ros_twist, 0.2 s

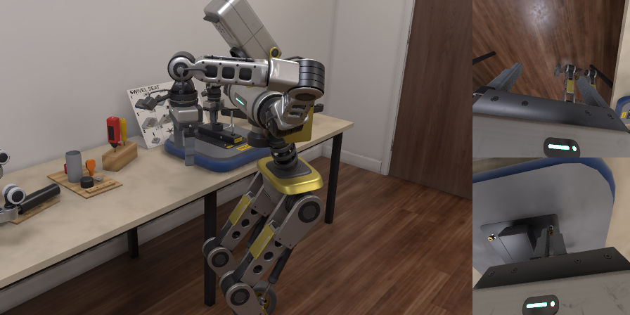R -21 -767 760, 0 0 -100, -83 -56 0, 9. L 389 381 1087, 0 0 -100, 0 -100 0, 110. Base. Camera 630 1473 1528, -30 -87 -38, -95 32 2

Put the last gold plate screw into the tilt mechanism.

right_twist: {linear: {x: -0.006, y: 0.004, z: -0.041}, angular: {x: 0.00, y: 0.00, z: 0.00}}
right_gripper: {position: 0.000}
left_twist: {linear: {x: 0.000, y: 0.000, z: 0.000}, angular: {x: 0.00, y: 0.00, z: 0.00}}
left_gripper: {position: 0.110}
cmd_vel: {linear: {x: 0.000, y: 0.000}, angular: {z: 0.00}}
